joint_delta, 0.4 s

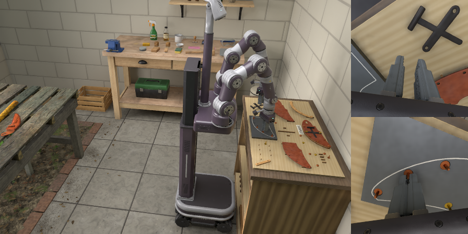R joints -29 12 39 105 -1 23 0, 340 -37 45, 1 0 -100, -50 86 -1, 4. L joints 11 12 19 126 0 22 -51, 337 243 89, 0 0 -100, 65 76 0, 20. Torso joints 694. Base. Camera -7 -1654 1097, -12 84 -53, 99 15 1

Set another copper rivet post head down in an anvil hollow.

R501501501500500498500516 L500499500500500501500500 B500500500
